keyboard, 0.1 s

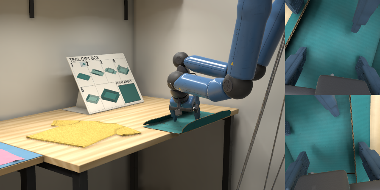R 203 368 1799, 13 99 -11, -78 17 60, 94. L 193 393 1720, 25 81 53, 90 0 -44, 94. Base. Camera 414, 0 17 99, 100 0 0

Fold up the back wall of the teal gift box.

-
